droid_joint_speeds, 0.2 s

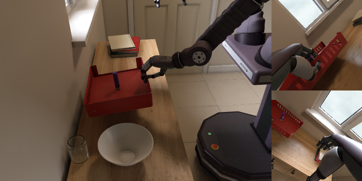R joints -39 3 -6 120 -52 45 61, 528 -80 357, 0 0 -100, 100 0 0, 114, tips 15 -24 137, 21 109 141, 4 109 141, -13 110 136, -28 111 118. L joints 16 25 4 121 -44 -28 -3, 667 272 143, 43 -10 -90, -80 41 -44, 0, tips 21 -56 130, 25 -72 143, 4 -57 144, -13 -52 137, -27 -53 121. Torso joints 525. Camera 746 1143 694, -1 -82 -57, -100 4 -3

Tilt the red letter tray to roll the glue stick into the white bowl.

[0.00, 0.00, 0.00, 0.00, 0.00, 0.00, 0.00, 0.00, 0.000, 0.000, 0.000, 0.000, 0.000, 0.000, 0.000, 0.000, 0.000, 0.000, 0.000, 0.000, 0.000, 0.000, 0.000, 0.14, 0.00, -0.03, 0.14, 0.02, -0.42, -0.11, 1.00, 0.000, 0.000, 0.000, 0.000, 0.000, 0.000, 0.000, 0.000, 0.000, 0.000, 0.000, 0.000, 0.000, 0.000, 0.000, 0.000]
